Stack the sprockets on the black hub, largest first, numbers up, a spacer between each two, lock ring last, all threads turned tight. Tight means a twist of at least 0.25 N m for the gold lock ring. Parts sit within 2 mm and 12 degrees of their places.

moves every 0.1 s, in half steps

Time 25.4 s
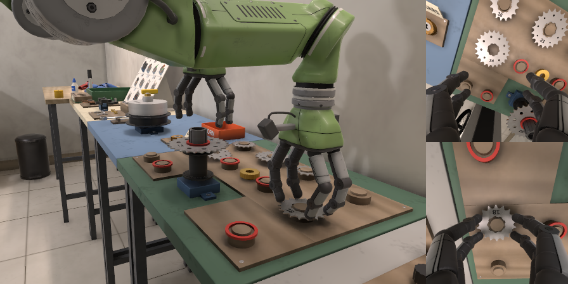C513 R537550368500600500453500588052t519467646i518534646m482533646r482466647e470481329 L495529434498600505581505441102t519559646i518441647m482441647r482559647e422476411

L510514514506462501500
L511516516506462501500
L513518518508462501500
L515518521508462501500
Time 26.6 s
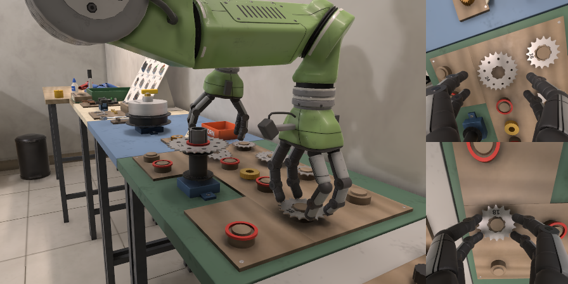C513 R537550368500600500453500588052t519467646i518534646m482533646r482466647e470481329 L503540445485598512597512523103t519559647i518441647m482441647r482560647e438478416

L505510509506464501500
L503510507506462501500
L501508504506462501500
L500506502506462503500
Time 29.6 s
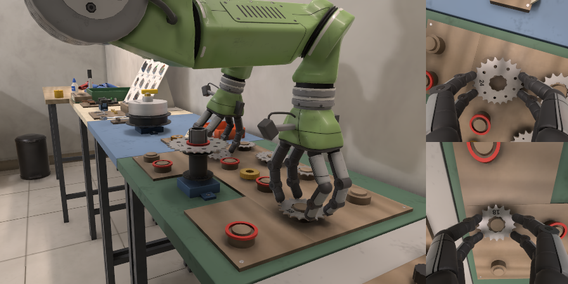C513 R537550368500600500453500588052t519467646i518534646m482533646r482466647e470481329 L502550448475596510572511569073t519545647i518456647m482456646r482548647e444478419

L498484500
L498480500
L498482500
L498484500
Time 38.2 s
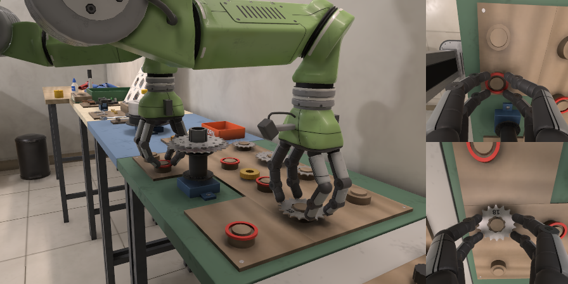C513 R537550368500600500453500588052t519467646i518534646m482533646r482466647e470481329 L473550420500600500588500548021t518519646i518481646m482482646r482518646e397485405

Lt500492498i500510497m500510497r500490497
Lt500493498i500511497m500511497r500488496
L498500500i500512496m500512496r500487496
L498490500t500492497i500513495m500513495r500486495
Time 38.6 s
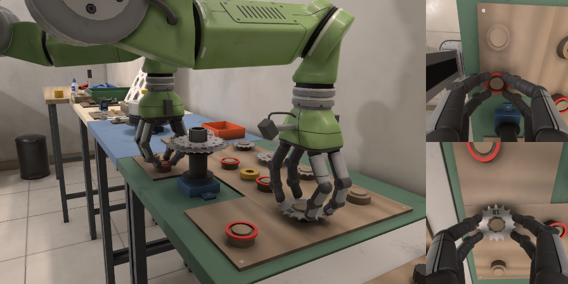C513 R537550368500600500453500588052t519467646i518534646m482533646r482466647e470481329 L473550420500600500588500548018t519516646i518482646m482483646r482518647e397485405

L498474498t500493498i500512496m500511496r500488496
L501448496
L505424493
L516412480t499493497m500511496r500487495
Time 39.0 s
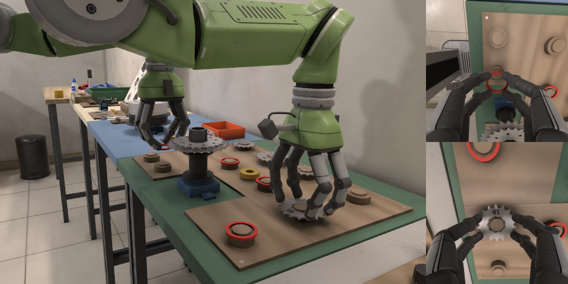C513 R537550368500600500453500588052t519467646i518534646m482533646r482466647e470481329 L474538419501600500588499548018t519516646i518482646m482483646r482518647e397483405

L528410466t499492497i500514495m500513496r500486495
L543422451t499491496i500516494m500515494r500484494
L553440440t499490496r500483494
L558458435r500483493
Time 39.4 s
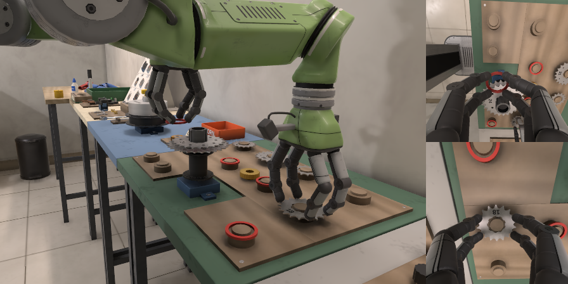C513 R537550368500600500453500588052t519467646i518534646m482533646r482466647e470481329 L483523408500600500588500548018t519516646i518482647m482483646r482518647e407480407

L556472437
L546486445i500517493
L536496457
L521506475
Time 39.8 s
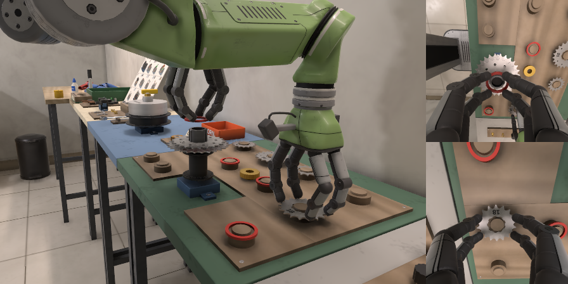C513 R537550368500600500453500588052t519467646i518534646m482533646r482466647e470481329 L493520398500600500588500548018t519516646i518482647m482483646r482518647e419478406

L506512491
L498510500
hold
hold
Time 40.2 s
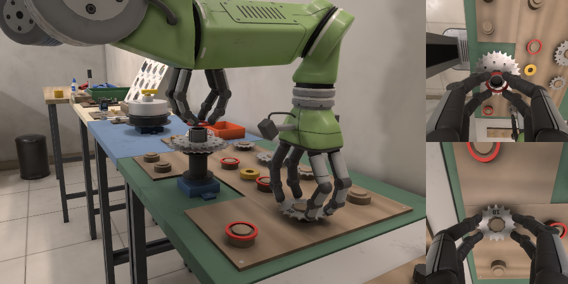C513 R537550368500600500453500588052t519467646i518534646m482533646r482466647e470481329 L493522397500600500588500548018t519516646i518482647m482483646r482518647e419479406

hold
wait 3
L496502497
L496506497
L496508497
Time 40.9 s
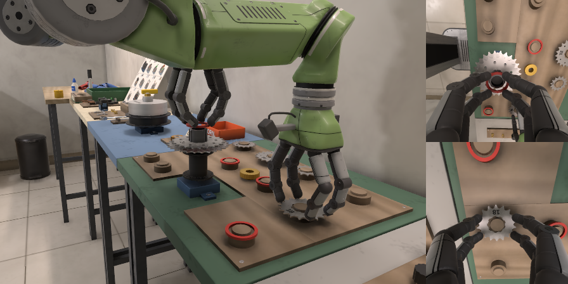C513 R537550368500600500453500588052t519467646i518534646m482533646r482466647e470481329 L493523397500600500588500548018t519516646i518482647m482483646r482518647e419480406

L498508498
L498508500
L498506500
L498504500
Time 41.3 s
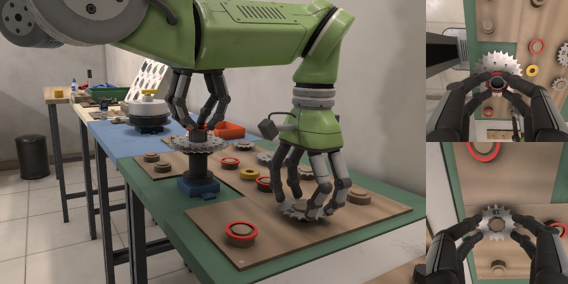C513 R537550368500600500453500588052t519467646i518534646m482533646r482466647e470481329 L493525397500600500588500548018t519516646i518482647m482483646r482518647e419480406

Lt499494498i500512496m500510497r500488496
hold
L498498500m500510496
hold
L498504500
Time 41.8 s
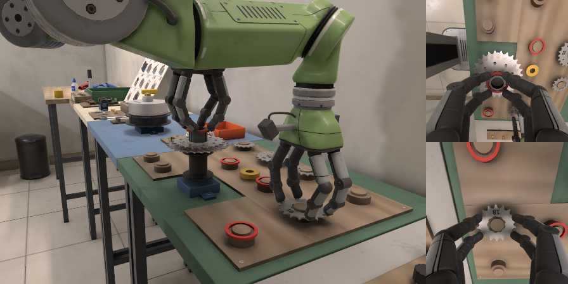C513 R537550368500600500453500588052t519467646i518534646m482533646r482466647e470481329 L493525397500600500588500548018t519516646i518482647m482484646r482518647e419480406

L498510500
L498514500
L498516500
L498514500
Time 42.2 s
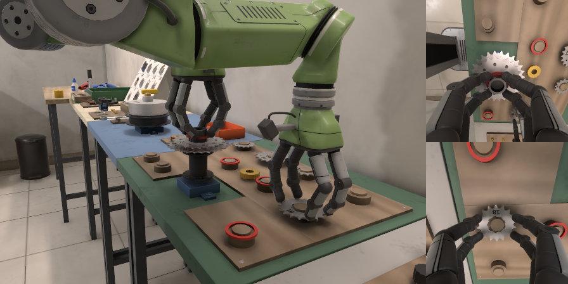C513 R537550368500600500453500588052t519467646i518534646m482533646r482466647e470481329 L493528397500600500588500548018t519516646i518482647m482484646r482518647e418481406

L498512500i500511495
L498506500t499498498i500506497m500505498r500493497
L498504502t499506500i500497499m500496500r500502499
Lt499511500i500491500m500489500r500509499
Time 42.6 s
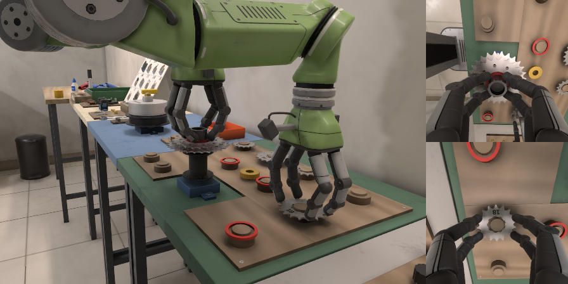C513 R537550368500600500453500588052t519467646i518534646m482533646r482466647e470481329 L493530397500600500588500548022t519519646i518481646m482482646r482519646e418482406

Lt499511501i500490501m500488501r500510500
L498498500
Lm500497500
L498496500t500502500i500497500m500497500r500503500
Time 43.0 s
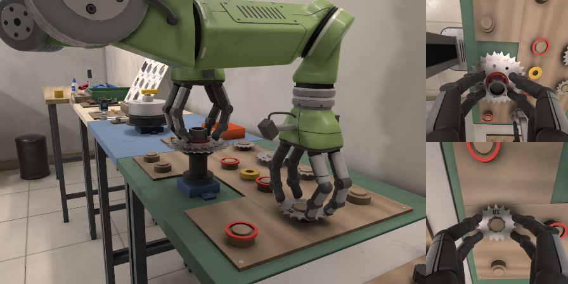C513 R537550368500600500453500588052t519467646i518534646m482533646r482466647e470481329 L493530397500600500588500548039t518528647i518472647m482472647r482528646e418482406

L498488500t500508500i500492500m500493500r500508500
L500474500500502500500t500513500i500487500m500487500r500513500
L509458508t500516500i500484500m500483500r500516500
L521452520500502500500t500517500i500482500m500482500r500518500
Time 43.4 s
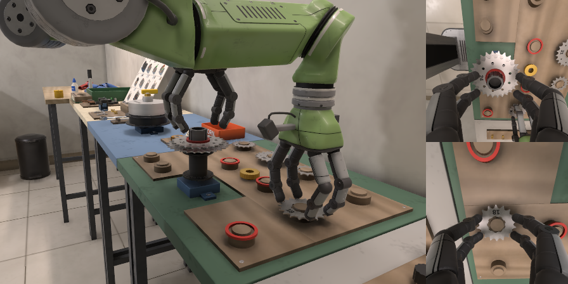C513 R537550368500600500453500588052t519467646i518534646m482533646r482466647e470481329 L495523398500600500588500547069t518543647i518458647m482458647r482542647e419480406

L544466540500502500500t500513500i500486500m500486500r500514500
L563488556500504500500
L572512565
L574526567
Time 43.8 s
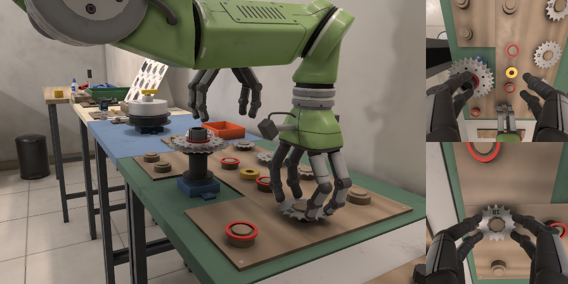C513 R537550368500600500453500588052t519467646i518534646m482533646r482466647e470481329 L506522408500600499589501545090t518553647i518447647m482447647r482553647e431477408

L574532566502502498500
L572534565
L570536565500502498500
L570538563500502498500
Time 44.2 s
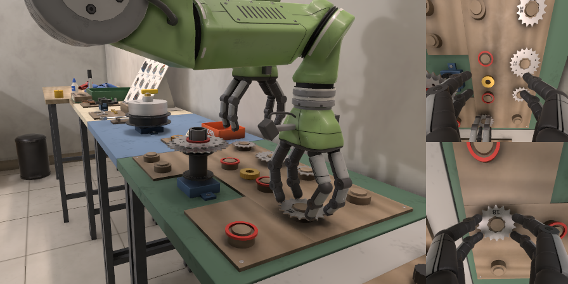C513 R537550368500600500453500588052t519467646i518534646m482533646r482466647e470481329 L524530424499600500590501544090t518553647i518447647m482447647r482553646e446475412

L567540558501502496500
L562542553501504496500
L547540543
L531536530
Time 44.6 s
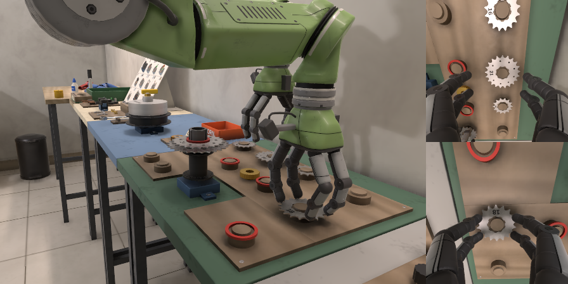C513 R537550368500600500453500588052t519467646i518534646m482533646r482466647e470481329 L536539435499600499591501542090t518553647i518447647m482447647r482553646e460469418

L516530515
L505522505500502498500
L500510500
hold
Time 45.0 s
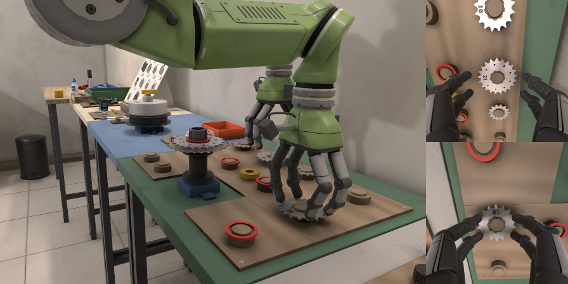C513 R537550368500600500453500588052t519467646i518534646m482533646r482466647e470481329 L537543436500600500591501541090t518553647i518447647m482447647r482553646e463467420

hold
hold
hold
L498512500
L500524500
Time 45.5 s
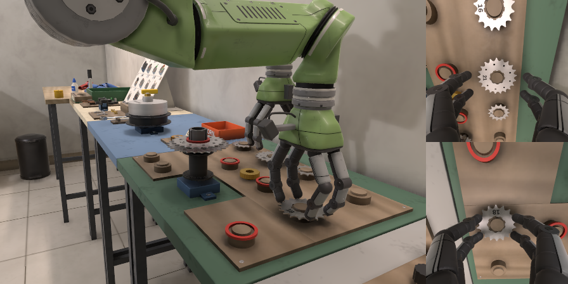C513 R537550368500600500453500588052t519467646i518534646m482533646r482466647e470481329 L537544436500600500591500541090t518553647i518447647m482447647r482553646e463467420

L500528500
L498528498500502498500t500495500i500502500m500502500r500497500
L496520499t500489500i500507500m500508500r500491500
L498512500t500487500i500511500m500511500r500488500
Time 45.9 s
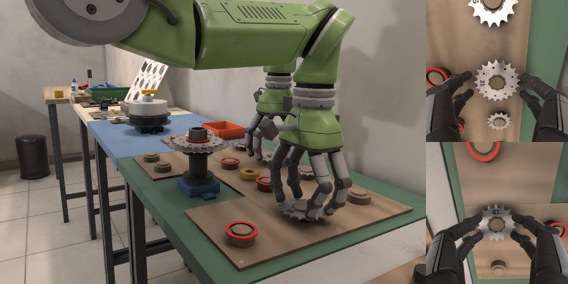C513 R537550368500600500453500588052t519467646i518534646m482533646r482466647e470481329 L538550436500600500592500540083t518548647i518449647m482449647r482550646e464467420

Li500511500m500511500r500488500
Lt500501500i500511500m500512500r500489500
Lt500505500i500504500m500504500r500497500
Lt500498500i500510499m500510499r500491499
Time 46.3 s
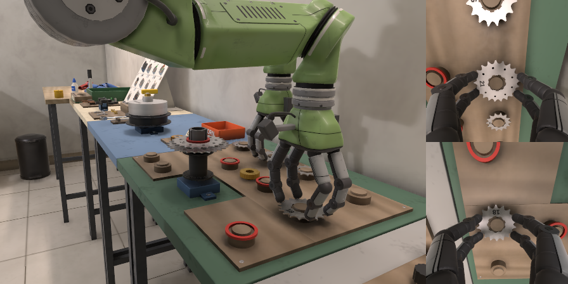C513 R537550368500600500453500588052t519467646i518534646m482533646r482466647e470481329 L538550436501600500592499540070t518544647i518458647m482459647r482540647e465467420

Lt500493499i500513498m500512498r500486498
Lt500491499i500514498m500513498r500485498
L496500499t500493499i500514498m500515498r500483498
L496490499t500494499i500515498m500515498r500481497
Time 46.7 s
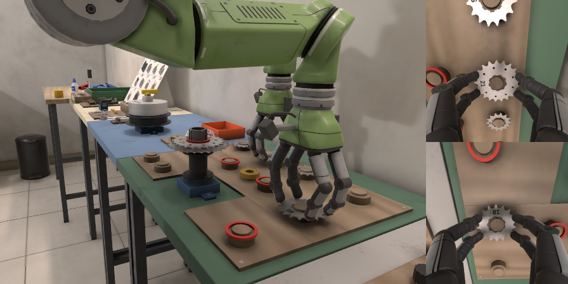C513 R537550368500600500453500588052t519467646i518534646m482533646r482466647e470481329 L538550436501600500592500540063t518539646i518461646m482461646r482541647e465467420

L494476499i500517498m500517498r500479497
L486450489t500492499i500517497m500518497
L472432477
L454428462
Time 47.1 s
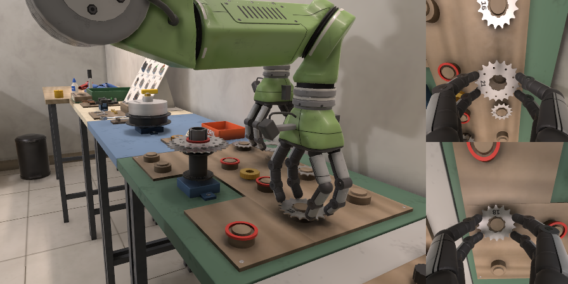C513 R537550368500600500453500588052t519467646i518534646m482533646r482466647e470481329 L535541434501600500592499540062t518540646i518461646m482461647r482541647e459470418

L440436449
L429448441
L426454436
L424460434
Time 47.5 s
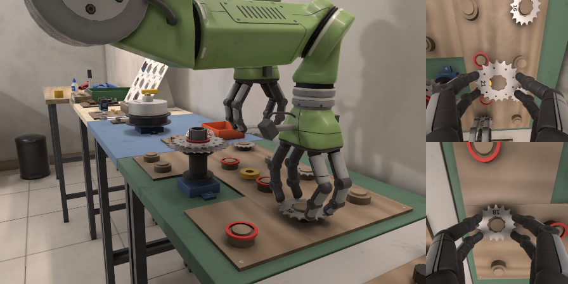C513 R537550368500600500453500588052t519467646i518534646m482533646r482466647e470481329 L522529422502600500591498540062t518540646i518461646m482461647r482541647e444476412

L424462434
L424464434
L424466434
L426470436
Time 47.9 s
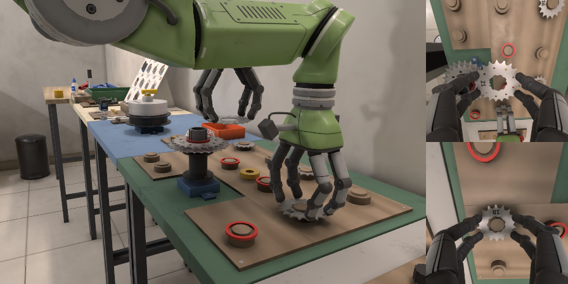C513 R537550368500600500453500588052t519467646i518534646m482533646r482466647e470481329 L506522408502600500592498540062t518540646i518461646m482461647r482541647e430478407

L431478441
L445494454
L459508467
L477516482500498502500
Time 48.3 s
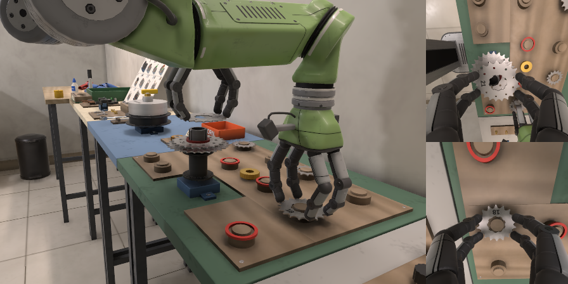C513 R536550368500600500453500588052t519467646i518534646m482533646r482466647e470481329 L494520398501600500592499540062t518540646i518461646m482461647r482541647e420479406

L491516492
L496510497500500502500
hold
hold
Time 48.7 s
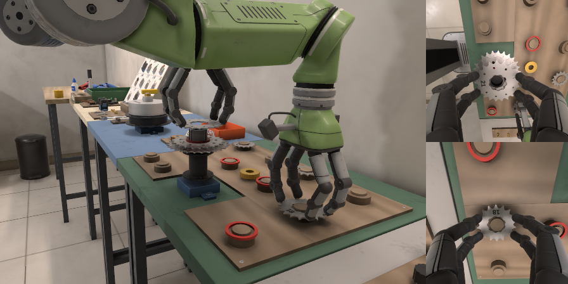C513 R537550368500600500453500588052t519467646i518534646m482533646r482466647e470481329 L493522397500600500591500541062t518540646i518461646m482461647r482541647e419480406

hold
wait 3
L496502499
L494506499
L494510499
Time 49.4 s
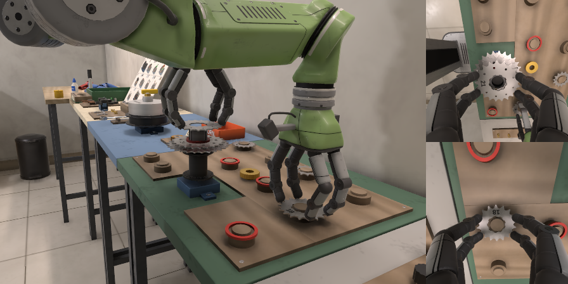C513 R537550368500600500453500588052t519467646i518534646m482533646r482466647e470481329 L493523397500600500591500541062t518540646i518461646m482461647r482541647e419480406

L496510499
L498508500
L500506500
hold
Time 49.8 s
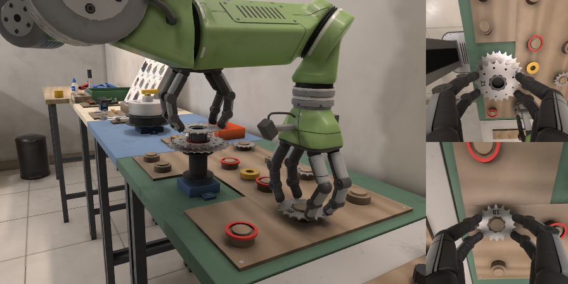C513 R536550368500600500453500588052t519467646i518534646m482533646r482466647e470481329 L493524397500600500591500541062t518539646i518461646m482461647r482541647e418481406

L498506500
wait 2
L500504500
L500502500
L500500500
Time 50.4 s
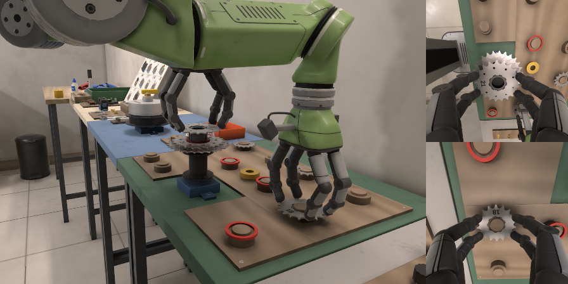C513 R536550368500600500453500588052t519467646i518534646m482533646r482466647e470481329 L493524397501600500591500541062t518539646i518461646m482461647r482541647e419481406

L500500498
hold
hold
L498502502
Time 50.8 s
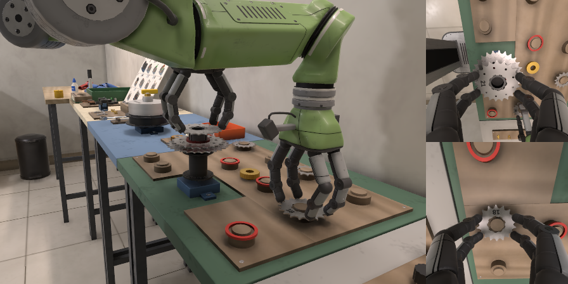C513 R537550368500600500453500588052t519467646i518534646m482533646r482466647e470481329 L493524397500600500591500541062t518539646i518461646m482461647r482541647e419481406

hold
L498502500
L498500500
hold
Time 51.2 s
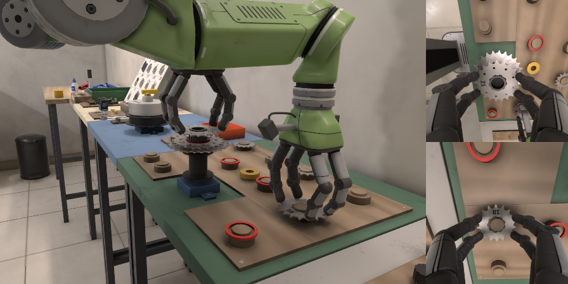C513 R537550368500600500453500588052t519467646i518534646m482533646r482466647e470481329 L493525397500600500591500541062t518539646i518461646m482461647r482541647e419481406

hold
L498506500
L498514500
L498516500
L498514500t500493499m500517497
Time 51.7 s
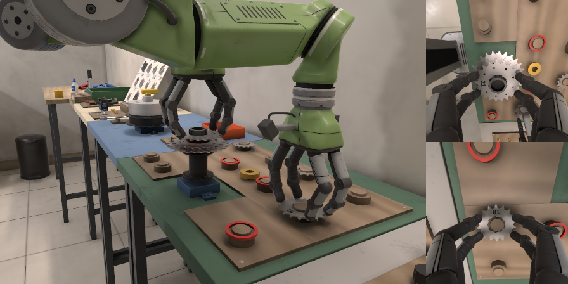C513 R537550368500600500453500588052t519467646i518534646m482533646r482466647e470481329 L493528397500600500591500541062t518539646i518461646m482461647r482541647e418482406

L498510500t500497500i500510499m500510499r500485498
Lt500504500i500499500m500498500r500498500
L498500500t500510500i500490500m500490500r500507500
Lt500511500i500488500m500488500r500509500
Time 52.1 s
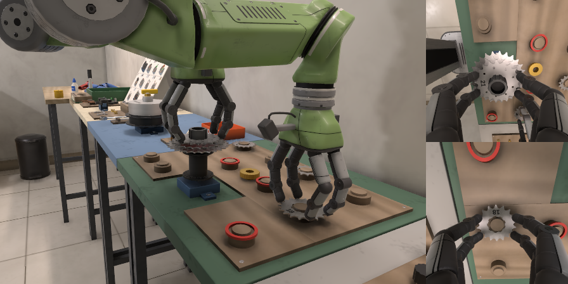C513 R537550368500600500453500588052t519467646i518534646m482533646r482466647e470481329 L493529397500600500591500541068t518543646i518459647m482459647r482542647e418482406

Lt500507500r500510500
Lt500502500i500496500m500496500r500505500
L498498500r500501500
L498486500500502500500
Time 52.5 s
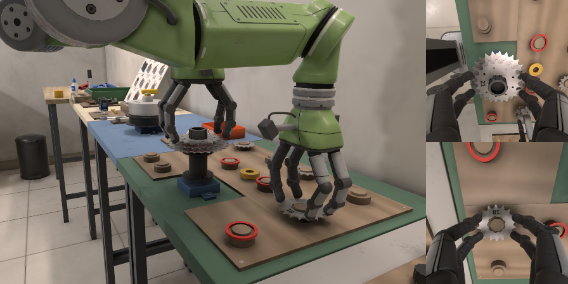C513 R537550368500600500453500588052t519467646i518534646m482533646r482466647e470481329 L493529397500600500591500541084t518550646i518450647m482450647r482551647e418482406

L501474504t500495500i500503500m500502500r500498500
L511464520500502500500t500490500i500508500m500508500r500493500
L521462540500504500500t500489500i500512500m500511500r500489500
L538476563500504500500t500492500i500512500m500512500r500489500
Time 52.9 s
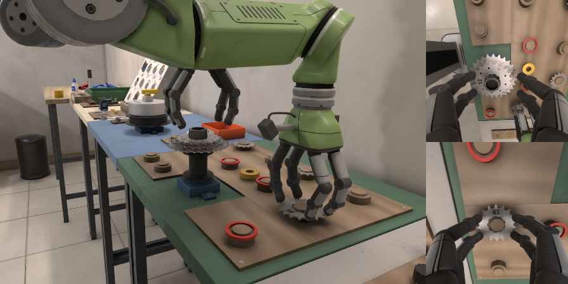C513 R537550368500600500453500588052t519467646i518534646m482533646r482466647e470481329 L496522401500600500592500539068t518541646i518457647m482456647r482545647e421479406

L551496582500504500500t500494500i500512500m500512500r500489500
L554516588t500496500i500505500m500505500r500490500
L550534584500504498500t500496500i500505500m500505500r500495500
L541554568502504498500t500495500i500504500m500504500r500496500
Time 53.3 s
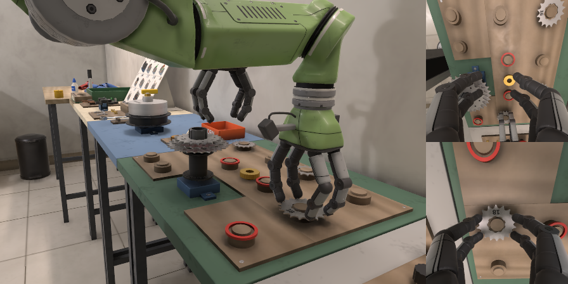C513 R537550368500600500453500588052t519467646i518534646m482533646r482466647e470481329 L507525419500600499593501536053t518535646i518466647m482466647r482533647e432478410

L530568548502504498500t500498500i500504499m500505499r500496499
L516570527502504498500t500494499i500510498m500510498r500489498
L506560511500504498500t500498500i500502500m500503500r500497500
L499542504i500498501m500498501r500502501
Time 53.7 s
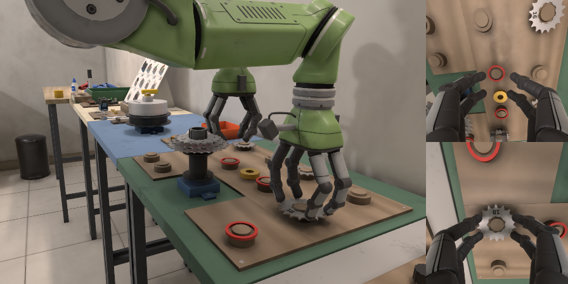C513 R537550368500600500453500588052t519467646i518534646m482533646r482466647e470481329 L511539426499600500594501533040t518529646i518474646m482474646r482526646e436480412

L498526500500502498500t500501501r500505501
L498510500m500497500
L498502500
hold
